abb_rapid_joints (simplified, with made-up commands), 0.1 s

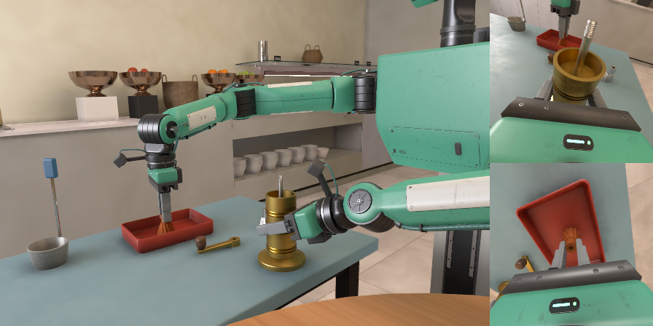R joints 88 36 -96 68 -89 82 -143, 731 -292 52, 0 0 -100, -10 -100 0, 20. L joints 77 37 -102 106 -135 5 -150, 588 -42 73, 32 -88 -34, -94 -34 0, 59. Torso joints 576. Camera 978 511 334, -50 -84 -19, -86 52 -3
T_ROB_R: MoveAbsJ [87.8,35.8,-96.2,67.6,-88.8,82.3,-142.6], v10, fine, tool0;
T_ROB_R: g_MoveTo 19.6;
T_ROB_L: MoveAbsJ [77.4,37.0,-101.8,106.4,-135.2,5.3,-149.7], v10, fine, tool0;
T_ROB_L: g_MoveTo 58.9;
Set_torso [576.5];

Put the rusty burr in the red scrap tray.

T_ROB_R: MoveAbsJ [87.9,35.9,-96.1,67.7,-88.6,82.5,-142.7], v20, fine, tool0;
T_ROB_R: g_MoveTo 0.0;
T_ROB_L: MoveAbsJ [77.4,36.9,-101.9,106.2,-135.1,5.2,-149.7], v20, fine, tool0;
T_ROB_L: g_MoveTo 48.9;
